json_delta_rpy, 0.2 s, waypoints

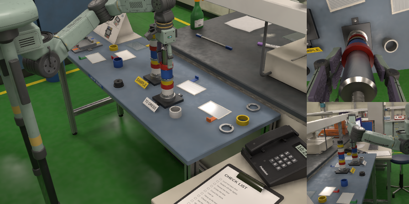R 663 -242 190, 1 0 -100, -16 -99 0, 55. Base. Camera -83 -1357 843, 44 72 -53, 84 -55 -6

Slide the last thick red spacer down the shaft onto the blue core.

{"arm": {"position": {"x": 0.1, "y": 0.0, "z": -1.9}, "rotation": {"roll": -0.1, "pitch": 0.1, "yaw": 0.0}, "grip": 0.60}}
